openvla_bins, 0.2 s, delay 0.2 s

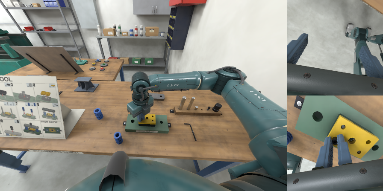R -12 112 474, 0 75 66, 77 -42 48, 11. L -433 209 275, 0 75 66, 98 -14 17, 97. Base. Head -13 41. Camera 473, 0 -75 -66

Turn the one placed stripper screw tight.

128 128 128 129 193 184 0 128 128 128 128 128 128 225 128 128 128 128 128
